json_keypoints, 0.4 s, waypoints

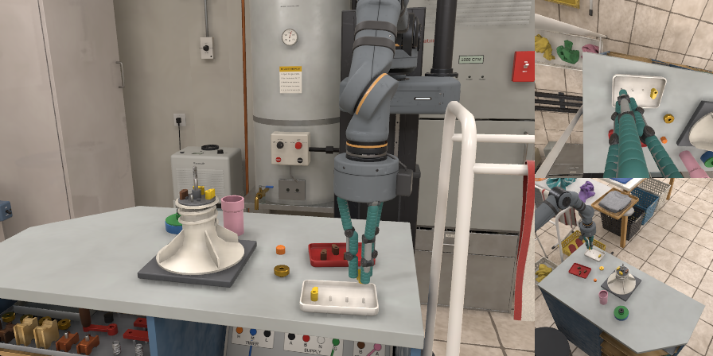R 650 -10 61, 1 0 -100, 79 -61 1, 14. Camera 1385 13 436, -93 -23 -28, -24 97 -2
{"arm": {"points": [648.5, -10.1, 181.3, 636.3, -0.1, 61.2, 662.9, -20.6, 61.5]}}

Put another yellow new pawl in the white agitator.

{"arm": {"points": [633.6, -64.7, 251.6, 626.2, -52.4, 131.5, 641.0, -78.1, 131.7]}}
